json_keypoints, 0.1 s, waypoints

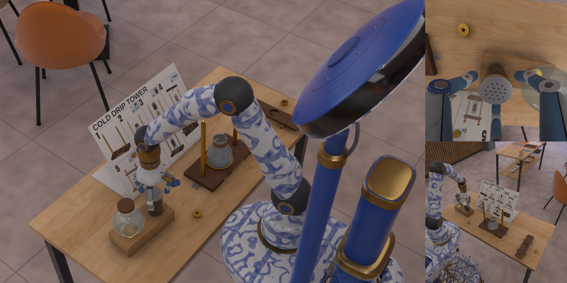R 465 100 127, 0 0 -100, 48 88 0, 73, tips 0 -44 146, 39 22 147, -39 23 146. Base. Camera -247 880 1435, 38 -59 -71, -83 -55 1
{"arm": {"points": [465.9, 99.9, 246.5, 443.1, 59.5, 126.4, 487.8, 141.4, 126.6], "thumb": [0.0, -44.3, 146.5], "index": [38.6, 22.4, 146.5], "middle": [-38.9, 22.5, 146.5]}, "base": [0.0, 0.0, 0.000]}

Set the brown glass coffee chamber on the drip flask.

{"arm": {"points": [465.3, 99.6, 240.4, 445.2, 62.8, 120.7, 484.5, 134.8, 120.1], "thumb": [0.0, -37.6, 146.5], "index": [33.3, 19.4, 146.5], "middle": [-33.7, 19.5, 146.5]}, "base": [-0.1, 0.0, 0.000]}
